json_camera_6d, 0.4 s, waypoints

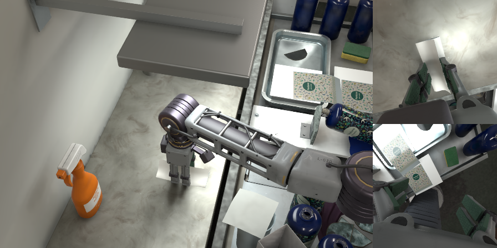R 642 -339 1238, 2 65 76, 86 -40 32, 112. L -9 127 1087, 2 63 77, 25 -75 61, 34. Camera 1032, -1 -64 -76
{"right": {"position": [0.642, -0.339, 1.238], "rotation": [-0.511, -0.651, 0.561, 0.859, -0.399, 0.320], "gripper": 0.112}, "left": {"position": [-0.009, 0.127, 1.087], "rotation": [-0.968, -0.182, 0.172, 0.249, -0.753, 0.609], "gripper": 0.034}}

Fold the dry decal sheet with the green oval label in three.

{"right": {"position": [0.642, -0.338, 1.238], "rotation": [-0.511, -0.652, 0.560, 0.859, -0.399, 0.320], "gripper": 0.112}, "left": {"position": [-0.010, 0.125, 1.086], "rotation": [-0.968, -0.187, 0.170, 0.252, -0.749, 0.613], "gripper": 0.034}}
